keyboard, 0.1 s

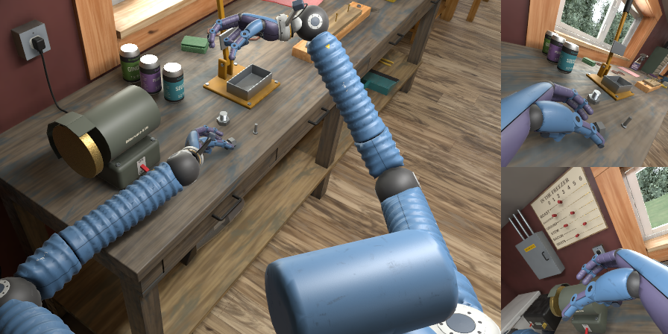R -26 601 1036, -66 28 -70, -74 -12 66, 53, tips 15 7 144, 24 75 142, 6 75 142, -9 32 70. L -19 928 1072, 72 42 55, 61 0 -80, 39, tips 14 -16 144, 23 -70 142, 6 -69 142, -9 -34 61. Camera 964, 4 69 72, 100 -6 0

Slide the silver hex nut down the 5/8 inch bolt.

L> r17 s5 z16 thumb 0 1 0 index 0 -1 0 middle 0 -2 0 ring 1 1 3
